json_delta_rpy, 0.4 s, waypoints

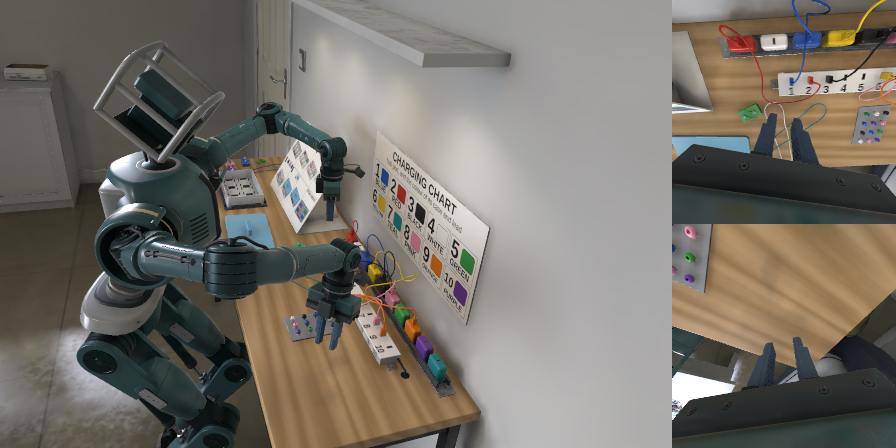R 445 -245 124, -11 -19 -98, 88 -48 -1, 26. L 442 238 184, 1 -1 -100, 5 -100 1, 21. Base. Camera 420 -1119 910, 3 87 -49, 100 0 6

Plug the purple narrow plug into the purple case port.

{"right": {"position": {"x": -0.1, "y": 0.1, "z": 0.1}}, "left": {"position": {"x": -0.2, "y": 0.1, "z": 0.0}}, "base": {"forward": -15.1, "left": 47.2, "turn_left": 1.7}}
